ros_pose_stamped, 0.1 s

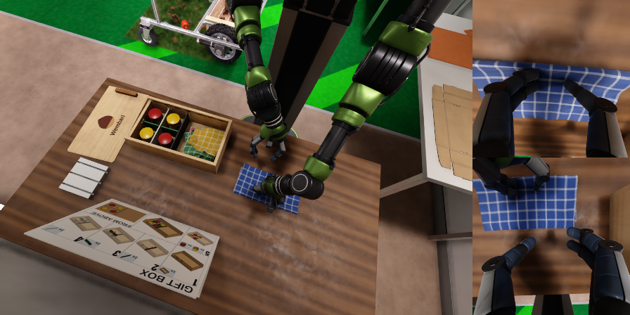R 408 -2 103, 34 0 -94, 7 -100 2, 48, tips 0 -33 145, 12 32 146, -12 32 147. L 528 62 18, 0 -1 -100, 1 -100 1, 39, tips 0 29 146, 12 -28 147, -12 -28 147. Base. Camera 779 -32 813, -41 -8 -91, -34 94 7
right_pose: {position: {x: 0.4084, y: -0.0018, z: 0.1029}, orientation: {x: 0.984, y: 0.037, z: 0.173, w: 0.005}}
right_gripper: {position: 0.0478}
right_thumb: {thumb_x: 0.0000, thumb_y: -0.0330, thumb_z: 0.1453}
right_index: {index_x: 0.0115, index_y: 0.0319, index_z: 0.1462}
right_middle: {middle_x: -0.0115, middle_y: 0.0319, middle_z: 0.1465}
left_pose: {position: {x: 0.5279, y: 0.0617, z: 0.0184}, orientation: {x: 1.000, y: 0.007, z: 0.000, w: 0.004}}
left_gripper: {position: 0.0393}
left_thumb: {thumb_x: 0.0000, thumb_y: 0.0287, thumb_z: 0.1457}
left_index: {index_x: 0.0115, index_y: -0.0276, index_z: 0.1465}
left_middle: {middle_x: -0.0115, middle_y: -0.0278, middle_z: 0.1467}
base: {forward: 0.0000, left: 0.0000, turn_left: 0.000}

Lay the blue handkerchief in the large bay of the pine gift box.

right_pose: {position: {x: 0.4085, y: -0.0017, z: 0.1029}, orientation: {x: 0.984, y: 0.037, z: 0.173, w: 0.005}}
right_gripper: {position: 0.0480}
right_thumb: {thumb_x: 0.0000, thumb_y: -0.0333, thumb_z: 0.1454}
right_index: {index_x: 0.0115, index_y: 0.0322, index_z: 0.1462}
right_middle: {middle_x: -0.0115, middle_y: 0.0315, middle_z: 0.1465}
left_pose: {position: {x: 0.5275, y: 0.0612, z: 0.0140}, orientation: {x: 1.000, y: 0.007, z: -0.001, w: 0.004}}
left_gripper: {position: 0.0395}
left_thumb: {thumb_x: 0.0000, thumb_y: 0.0288, thumb_z: 0.1457}
left_middle: {middle_x: -0.0115, middle_y: -0.0278, middle_z: 0.1466}
base: {forward: -0.0001, left: 0.0001, turn_left: 0.000}
